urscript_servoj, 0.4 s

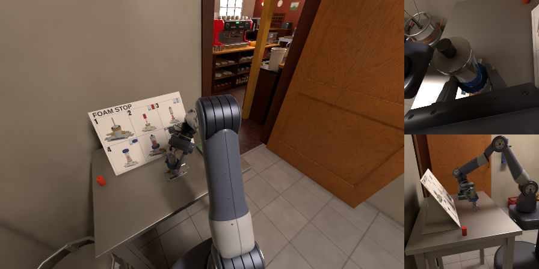R joints 10 40 77 -146 -97 -138, 464 52 64, -38 63 -67, 86 51 -1, 54. Torso joints 403. Camera 18 117 580, 70 -33 -63, -43 -91 0
servoj([0.1796, 0.7007, 1.3472, -2.5501, -1.6965, -2.4008])
rq_move(129)
set_torso([0.403])

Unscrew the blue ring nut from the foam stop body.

servoj([0.2672, 0.5567, 1.5948, -2.3486, -1.4076, -2.2083])
rq_move(92)
